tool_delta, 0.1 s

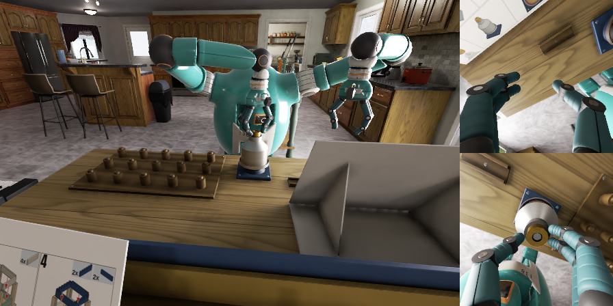R 97 258 758, -1 100 -1, -93 -1 -37, 38, tips 0 -28 145, 12 27 147, -12 26 147. L 378 218 676, 0 100 -1, -76 0 65, 52, tips 0 35 146, 12 -34 147, -12 -34 147. Base. Camera 423, 0 42 91, 100 0 0

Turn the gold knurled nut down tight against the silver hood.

R499500500500499445499t500500501i500500500m500500500 L500500500500500500501t500500500i500500500m500500500 B500500500
